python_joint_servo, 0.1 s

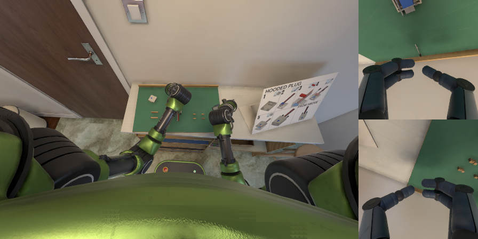R joints -13 -16 123 -49 -67 -93, 497 -222 98, 55 0 -84, -42 86 -28, 12, tips 0 -15 129, 12 14 130, -12 14 131. L joints -30 6 103 -45 -84 -72, 586 37 98, 55 -20 -81, 34 94 0, 14, tips 0 16 129, 12 -15 131, -12 -15 131. Torso joints 609. Camera 91 3 811, 39 2 -92, 6 -100 0
right.servo_j([-0.229, -0.281, 2.150, -0.863, -1.174, -1.622])
right.gripper.move(0.012)
right.move_thumb(0.000, -0.015, 0.129)
right.move_index(0.012, 0.014, 0.130)
right.move_middle(-0.012, 0.014, 0.131)
left.servo_j([-0.520, 0.105, 1.803, -0.793, -1.466, -1.264])
left.gripper.move(0.014)
left.move_thumb(0.000, 0.016, 0.129)
left.move_index(0.012, -0.015, 0.131)
left.move_middle(-0.012, -0.015, 0.131)
torso.move(0.609)

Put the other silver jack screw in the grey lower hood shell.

right.servo_j([-0.231, -0.277, 2.164, -0.859, -1.188, -1.635])
right.gripper.move(0.013)
right.move_thumb(0.000, -0.015, 0.130)
left.servo_j([-0.521, 0.108, 1.815, -0.793, -1.477, -1.274])
torso.move(0.598)
